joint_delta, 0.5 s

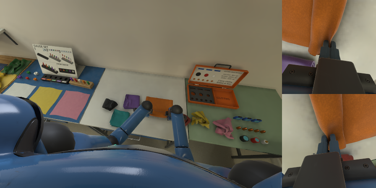R joints -9 -4 96 -1 -82 -81, 443 -166 829, 17 0 -99, 99 -1 17, 8. L joints -30 4 87 -4 -82 -59, 441 24 826, 16 -1 -99, -99 0 -16, 5. Torso joints 776. Base. Head 10 58. Camera 96 12 1688, 52 9 -85, 17 -98 0

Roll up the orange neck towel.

R501507494501478498498 L503507496510480496495 E501500
